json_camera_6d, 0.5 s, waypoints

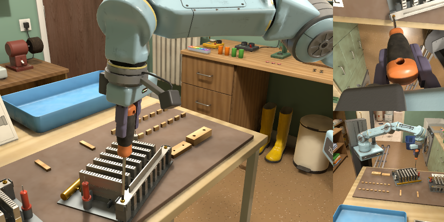R -75 31 568, -11 91 39, 42 -31 85, 31. Base. Camera 476, 1 -92 -40
{"arm": {"position": [-0.075, 0.031, 0.568], "rotation": [-0.898, -0.263, 0.352, 0.424, -0.313, 0.850], "gripper": 0.031}, "base": [0.000, 0.000, 0.000]}

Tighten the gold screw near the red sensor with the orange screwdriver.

{"arm": {"position": [-0.083, 0.037, 0.572], "rotation": [-0.734, -0.337, 0.590, 0.672, -0.238, 0.701], "gripper": 0.022}, "base": [0.000, 0.000, 0.000]}
